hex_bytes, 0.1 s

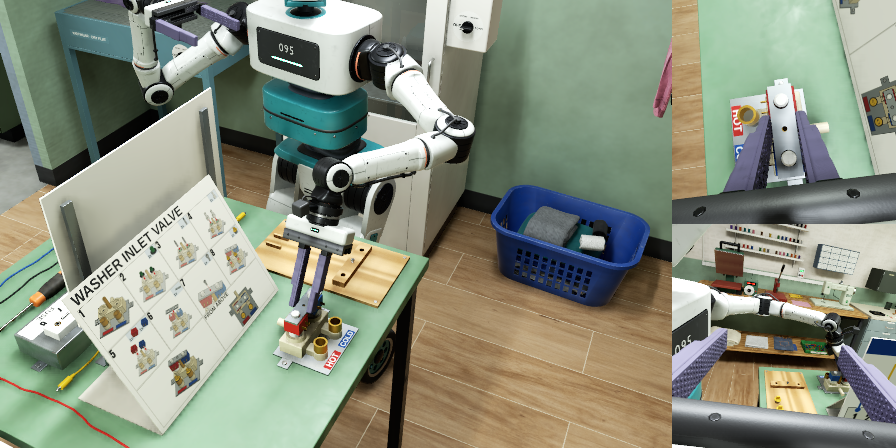R -282 563 1527, 80 12 -58, -58 -3 -81, 128. L -62 903 973, -22 87 -43, -89 0 45, 28. Base. Camera 992, 0 59 81, 100 0 0

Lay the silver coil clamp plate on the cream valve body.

800800800800800800000800800800800800800B4E800800800
